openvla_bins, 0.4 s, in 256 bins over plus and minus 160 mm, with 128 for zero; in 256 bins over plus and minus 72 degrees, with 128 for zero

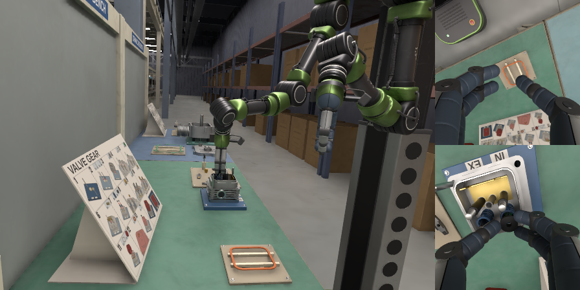R 10 91 1096, -6 98 19, -5 19 -98, 16, tips 0 -17 145, 12 16 147, -12 15 147. L 248 3 673, -6 98 19, -38 15 -91, 20, tips 0 19 145, 12 -18 146, -12 -18 147. Base. Camera 437, 6 -98 -19

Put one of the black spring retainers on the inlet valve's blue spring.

128 135 130 128 128 128 1 128 128 128 128 128 128 128 128 128 128 128 128 128 128 128 40 128 128 128 128 128 128 128 128 128 128 128 128
